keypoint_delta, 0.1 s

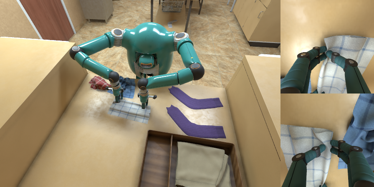R -196 863 667, 0 100 0, 16 0 99, 11, tips 0 -13 142, 12 15 144, -12 15 144. L -9 862 605, 1 100 3, -21 4 -98, 0, tips 0 6 144, 12 -8 146, -12 -8 146. Base. Camera 878, -4 77 64, 100 5 0

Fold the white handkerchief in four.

R500501499502500511499500490t500510497i500491498m500491498 L500503500500501496502500505t500503501i500499500m500499500 B500500500
